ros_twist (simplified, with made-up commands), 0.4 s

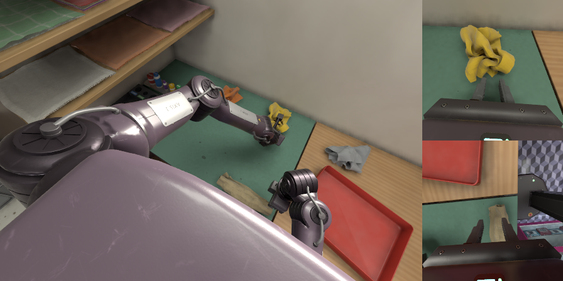R 347 -77 101, 0 -1 -100, -100 -1 0, 40. L 670 46 28, 69 -5 -72, -7 -100 0, 28. Base. Head 35 59. Camera 111 39 747, 41 29 -86, 57 -82 0

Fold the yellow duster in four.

right_twist: {linear: {x: 0.000, y: 0.000, z: 0.000}, angular: {x: 0.00, y: 0.00, z: 0.00}}
right_gripper: {position: 0.040}
left_twist: {linear: {x: 0.017, y: -0.001, z: -0.015}, angular: {x: -0.02, y: -0.31, z: -0.01}}
left_gripper: {position: 0.028}
cmd_vel: {linear: {x: 0.000, y: 0.000}, angular: {z: 0.000}}
head: {pan: 0.00, tilt: 0.00}
